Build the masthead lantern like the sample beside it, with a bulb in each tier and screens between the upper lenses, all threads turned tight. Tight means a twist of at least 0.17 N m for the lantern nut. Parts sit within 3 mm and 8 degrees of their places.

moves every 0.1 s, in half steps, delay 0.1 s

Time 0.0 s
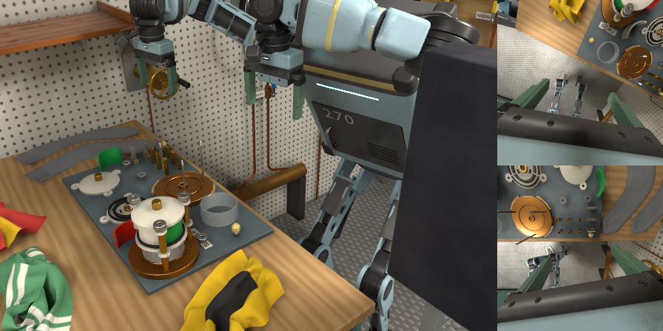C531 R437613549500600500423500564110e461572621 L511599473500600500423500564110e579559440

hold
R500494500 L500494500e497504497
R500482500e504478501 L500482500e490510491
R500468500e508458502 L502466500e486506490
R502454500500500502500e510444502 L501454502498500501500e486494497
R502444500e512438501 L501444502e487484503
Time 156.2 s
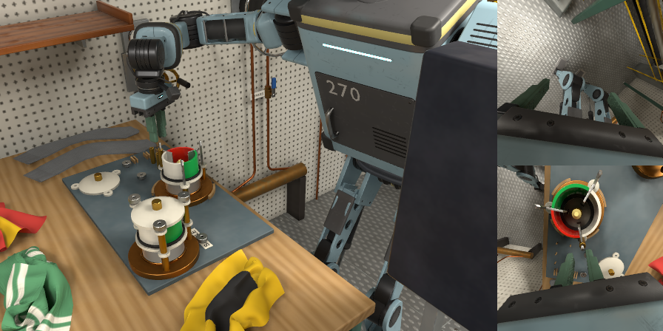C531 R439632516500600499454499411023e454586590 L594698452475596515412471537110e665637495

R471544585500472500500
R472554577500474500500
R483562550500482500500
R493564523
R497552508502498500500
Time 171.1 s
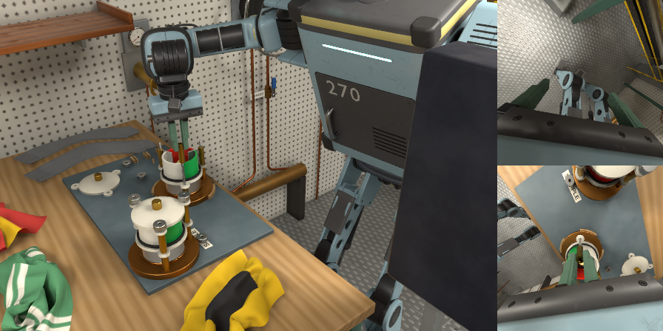C531 R458628489500600500408500461013e447590564 L594698452475596515412471537110e665637495

R500500500
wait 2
R500510500
R500522500
R500536502
R500546502
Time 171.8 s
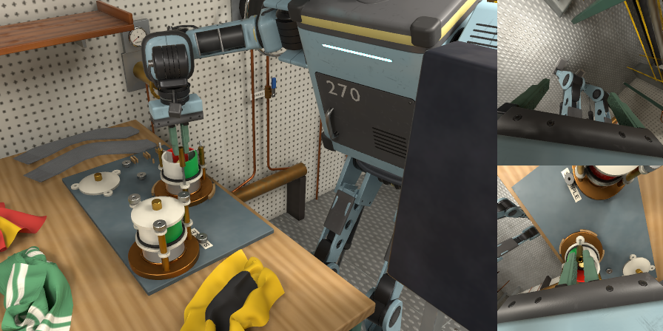C531 R458631489500600500408500461013e447591565 L594698452475596515412471537110e665637495

R500550500
R500548500
R500536500
R500524500500500500510
R500512500
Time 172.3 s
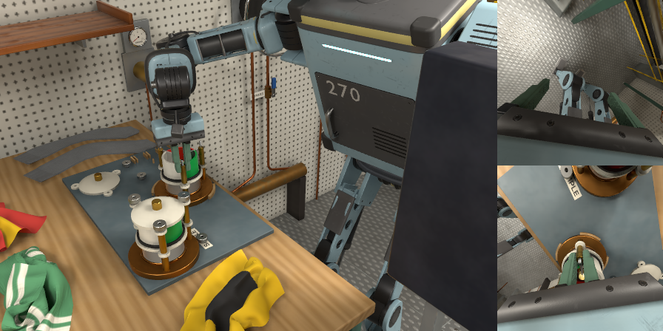C531 R458643490500600500408500461013e448595566 L594698452475596515412471537110e665637495

hold
hold
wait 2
R500486500
R498468500
R487444504
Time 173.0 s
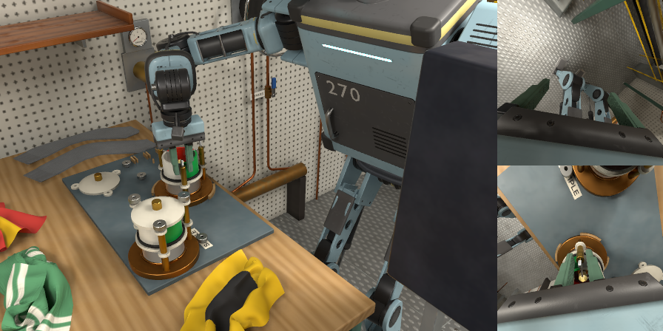C531 R458643490500600500408500461023e448596566 L594698453475596515412471537110e665637495

R470434512
R440464523e498470524
R416506534
R403530538
R401534538500502500511
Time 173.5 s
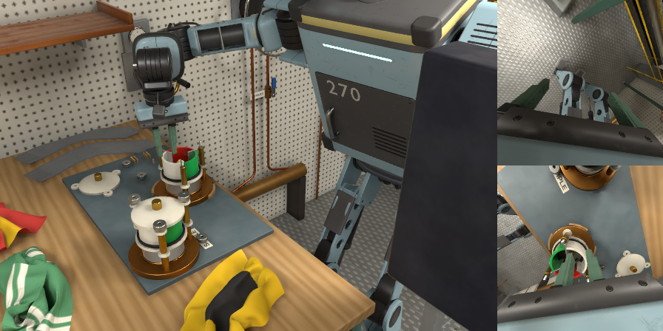C531 R446633494500600500408500461023e448590571 L594698452475596515412471537110e665637495

R403534538
R403534538
R403534538
R403534538
R403534538
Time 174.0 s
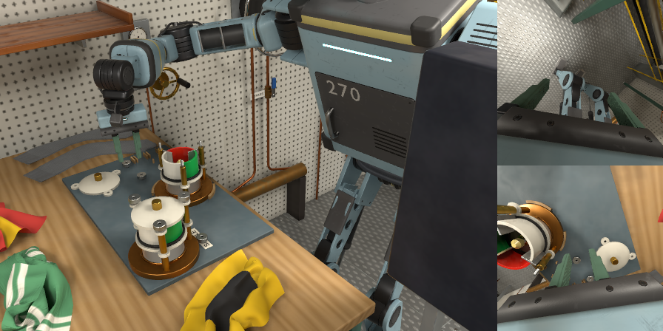C531 R420643505501600499407501462034e449591576 L594698453475596515412471537110e665637495

R406534537502502502500
R416536532e496504475
R432538524
R461536515
R488530502
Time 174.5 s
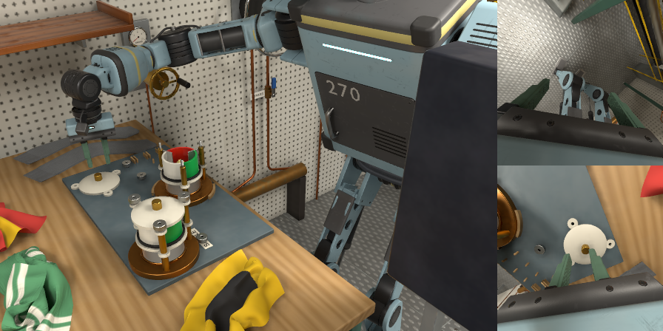C531 R397652514501600500407501463034e449593571 L594698452475596515412471537110e665637495

R498516498
hold
hold
hold
hold
R500514500
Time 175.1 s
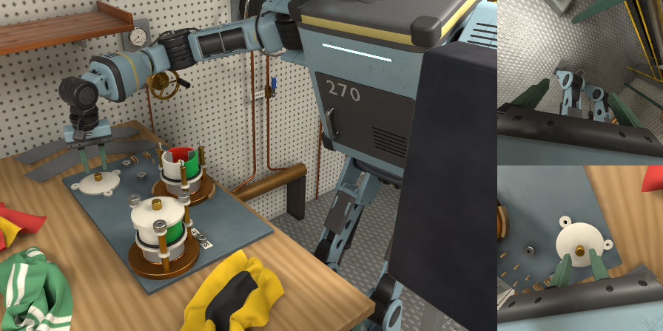C531 R395656514500600500407500463034e449594569 L594698452475596515412471537110e665637495

R500528500498500500500
R500534500
R500528500
R502518498
hold
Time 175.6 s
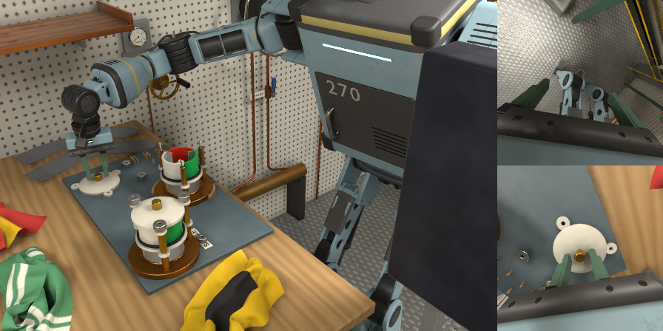C531 R395662514500600499407500463034e449597569 L594698453475596515412471537110e665637495

hold
R500498502500500500478
hold
hold
hold
